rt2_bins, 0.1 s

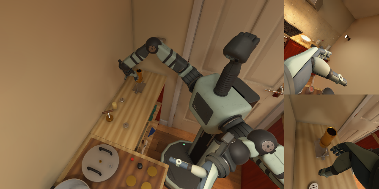R 367 -548 182, 24 -27 -93, -97 0 -24, 68, tips 12 0 104, 18 80 106, 4 80 105, -11 80 102. L 501 310 631, 90 -44 1, -44 -90 4, 81, tips 13 10 103, 18 -89 104, 3 -89 105, -11 -90 102. Base. Camera 610 388 1078, -23 -62 -75, -94 35 0

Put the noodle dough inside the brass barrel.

0 137 134 125 120 135 164 39 128 128 128 128 128 128 128 128 128 128 128 128 128 128 128 128 128 128 0 128 128 128 128 128 128 128 128 128 128 128 128 128 128 128
